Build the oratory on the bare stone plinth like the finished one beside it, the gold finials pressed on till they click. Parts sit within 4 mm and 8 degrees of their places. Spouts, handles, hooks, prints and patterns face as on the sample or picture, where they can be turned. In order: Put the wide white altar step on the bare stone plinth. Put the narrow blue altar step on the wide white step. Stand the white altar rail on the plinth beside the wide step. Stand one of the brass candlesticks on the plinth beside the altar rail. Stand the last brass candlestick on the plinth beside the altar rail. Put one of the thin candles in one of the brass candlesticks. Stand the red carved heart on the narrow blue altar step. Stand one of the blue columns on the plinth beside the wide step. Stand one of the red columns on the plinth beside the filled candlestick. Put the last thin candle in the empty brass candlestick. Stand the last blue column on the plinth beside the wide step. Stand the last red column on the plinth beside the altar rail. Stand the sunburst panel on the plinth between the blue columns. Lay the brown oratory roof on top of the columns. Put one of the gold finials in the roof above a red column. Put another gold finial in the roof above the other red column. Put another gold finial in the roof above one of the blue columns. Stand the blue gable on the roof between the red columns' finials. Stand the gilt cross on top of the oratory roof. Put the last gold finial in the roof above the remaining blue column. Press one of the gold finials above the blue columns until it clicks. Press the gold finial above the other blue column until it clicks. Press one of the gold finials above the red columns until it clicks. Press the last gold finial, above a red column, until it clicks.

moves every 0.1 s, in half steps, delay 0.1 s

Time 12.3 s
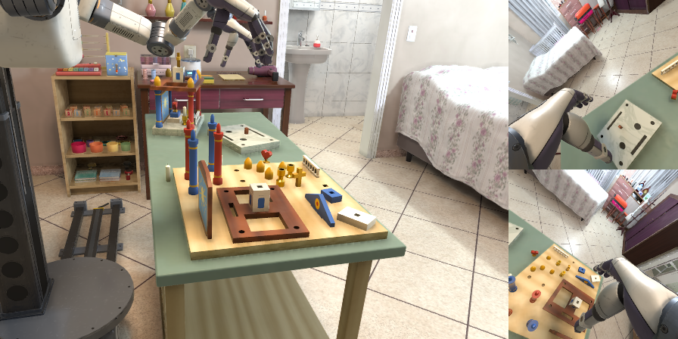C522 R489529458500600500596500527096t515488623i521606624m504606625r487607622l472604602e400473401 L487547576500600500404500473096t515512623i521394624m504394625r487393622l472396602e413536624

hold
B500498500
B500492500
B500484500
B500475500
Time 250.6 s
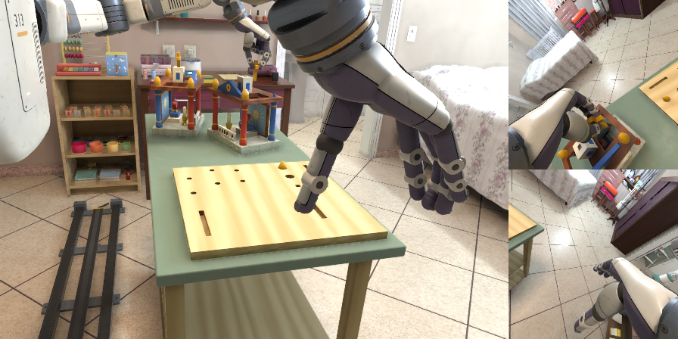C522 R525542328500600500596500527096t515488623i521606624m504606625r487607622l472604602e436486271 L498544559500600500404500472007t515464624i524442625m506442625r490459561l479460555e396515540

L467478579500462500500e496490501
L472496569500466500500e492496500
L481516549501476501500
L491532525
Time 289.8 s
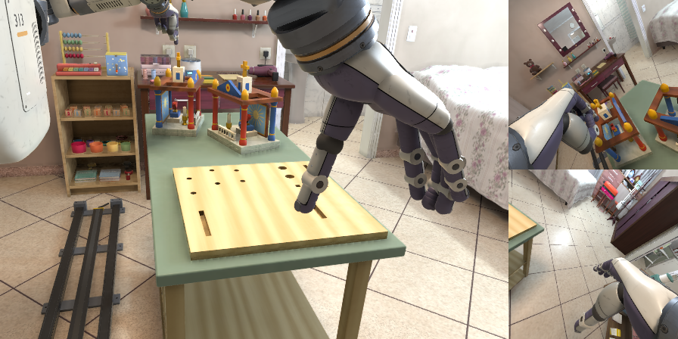C522 R525542328500600500596500527096t515488623i521606624m504606625r487607622l472604602e436486271 L434533576508594533504533406000t520458599i516439628m506456588r490462574l478463563e349513534

Lt496548515i502464496m499443528r496435541l493439538
Lt499528501i504480495m500460509r499451517l494438516
Lt500512498i503488497m500480501r501477500l498463497
Lt500504499r501489498l500485493
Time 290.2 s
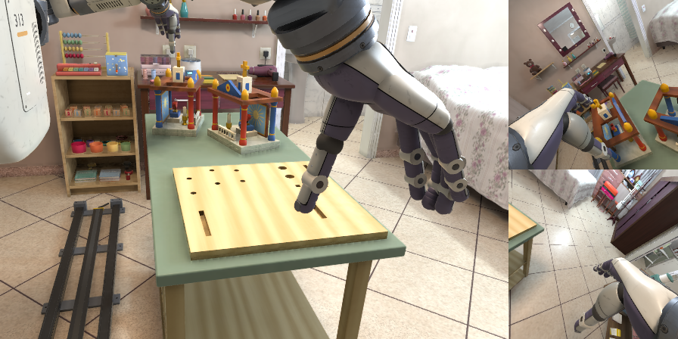C522 R525542328500600500596500527096t515488623i521606624m504606625r487607622l472604602e436486271 L434533576508594533504533406096t515510624i520398625m504396625r487401623l472402606e349513534

hold
Lr500495499
hold
hold
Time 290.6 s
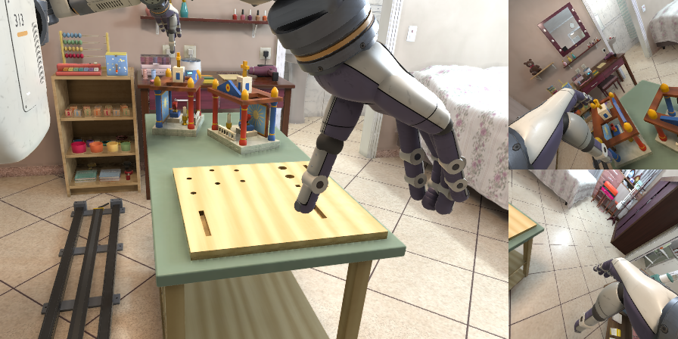C522 R525542328500600500596500527096t515488623i521606624m504606625r487607622l472604602e436486271 L434533576508594533504533406096t515512623i521395624m504394626r487394622l473398604e349513534

hold
hold
hold
hold
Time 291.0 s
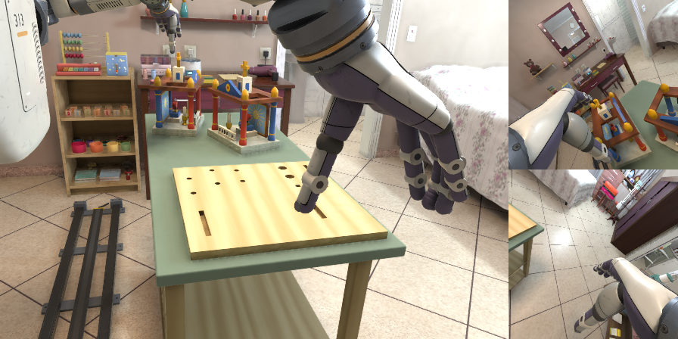C522 R525542328500600500596500527096t515488623i521606624m504606625r487607622l472604602e436486271 L434533576508594533504533406096t515512623i521395624m504394626r487393622l473398604e349513534

hold
hold
hold
hold
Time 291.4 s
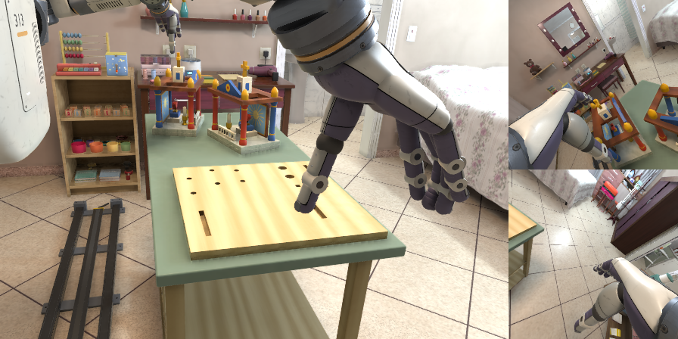C522 R525542328500600500596500527096t515488623i521606624m504606625r487607622l472604602e436486271 L434533576508594533504533406096t515512623i521395624m504394626r487393622l473398604e349513534

done
